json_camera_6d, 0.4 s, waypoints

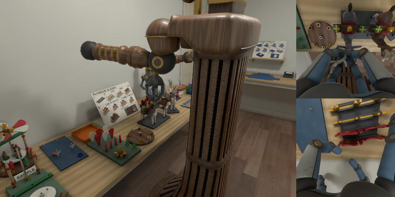R 5 -95 1907, 2 94 35, -99 6 -11, 40, tips 0 -30 163, 146 0 158, 0 29 163, -144 0 159. L 49 3 1298, 2 93 37, -14 -36 92, 11, tips 0 16 179, 16 0 179, 0 -15 180, -16 0 179. Base. Camera 711, -2 -93 -35
{"right": {"position": [0.005, -0.095, 1.907], "rotation": [0.125, 0.348, -0.929, -0.992, 0.062, -0.110], "gripper": 0.040, "thumb": [0.000, -0.030, 0.163], "index": [0.146, 0.000, 0.158], "middle": [0.000, 0.029, 0.163], "ring": [-0.144, 0.000, 0.159]}, "left": {"position": [0.049, 0.003, 1.298], "rotation": [-0.990, 0.071, -0.121, -0.139, -0.359, 0.923], "gripper": 0.011, "thumb": [0.000, 0.016, 0.179], "index": [0.016, 0.000, 0.179], "middle": [0.000, -0.015, 0.180], "ring": [-0.016, 0.000, 0.179]}, "base": [0.000, 0.000, 0.000]}

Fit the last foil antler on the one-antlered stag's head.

{"right": {"position": [0.005, -0.095, 1.907], "rotation": [0.125, 0.349, -0.929, -0.992, 0.063, -0.110], "gripper": 0.040, "thumb": [0.000, -0.030, 0.163], "index": [0.146, 0.000, 0.158], "middle": [0.000, 0.029, 0.163], "ring": [-0.147, 0.000, 0.158]}, "left": {"position": [0.050, 0.007, 1.299], "rotation": [-0.990, 0.071, -0.121, -0.139, -0.360, 0.923], "gripper": 0.000, "thumb": [0.000, 0.007, 0.175], "index": [0.005, 0.001, 0.174], "middle": [0.002, -0.004, 0.174], "ring": [-0.009, 0.001, 0.175]}, "base": [0.000, 0.000, 0.000]}
